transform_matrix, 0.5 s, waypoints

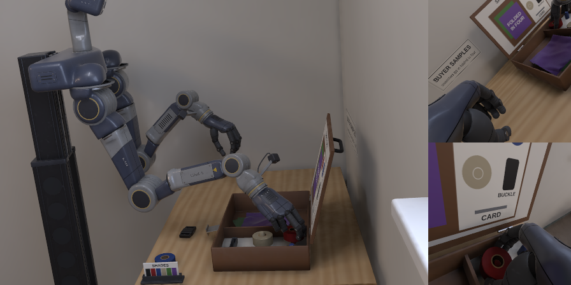R 595 -416 54, 33 10 -94, 44 -89 7, 49, tips 16 14 124, 24 78 126, 6 79 125, -10 43 56, -22 42 51. L 462 59 163, 15 -9 -99, -85 50 -17, 20, tips 15 -29 124, 21 -65 125, 4 -64 125, -12 -65 121, -27 -67 109. Base. Camera 374 -1828 696, 2 97 -25, 99 -5 -10
right matrix: 0.833 0.442 0.333 0.595 0.436 -0.895 0.096 -0.416 0.341 0.065 -0.938 0.054; gripper: 0.049; thumb: 0.016 0.014 0.124; index: 0.024 0.078 0.126; middle: 0.006 0.079 0.125; ring: -0.010 0.043 0.056; little: -0.022 0.042 0.051
left matrix: -0.504 -0.851 0.145 0.462 -0.864 0.496 -0.087 0.059 0.002 -0.170 -0.986 0.163; gripper: 0.020; thumb: 0.015 -0.029 0.124; index: 0.021 -0.065 0.125; middle: 0.004 -0.064 0.125; ring: -0.012 -0.065 0.121; little: -0.027 -0.067 0.109
base: 0.000 0.000 0.000

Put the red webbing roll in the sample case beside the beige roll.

right matrix: 0.832 0.442 0.334 0.595 0.437 -0.894 0.096 -0.416 0.341 0.066 -0.938 0.038; gripper: 0.054; thumb: 0.016 0.011 0.124; index: 0.024 0.081 0.126; middle: 0.007 0.082 0.126; little: -0.021 0.041 0.052
left matrix: -0.504 -0.851 0.146 0.462 -0.864 0.496 -0.088 0.059 0.003 -0.170 -0.985 0.163; gripper: 0.021; thumb: 0.015 -0.028 0.125
